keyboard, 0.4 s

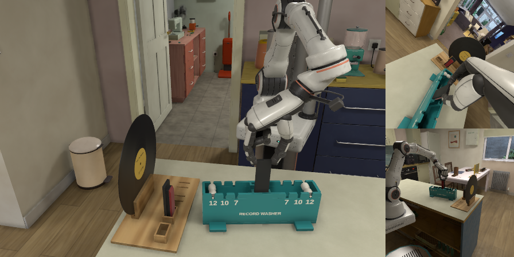R 187 431 713, 1 100 7, -100 1 1, 19, tips 22 38 176, 21 93 178, 10 64 89, -14 60 80, -31 60 73. Base. Camera 1491, -1 43 90, 100 2 0

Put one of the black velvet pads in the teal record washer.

> f7 x16
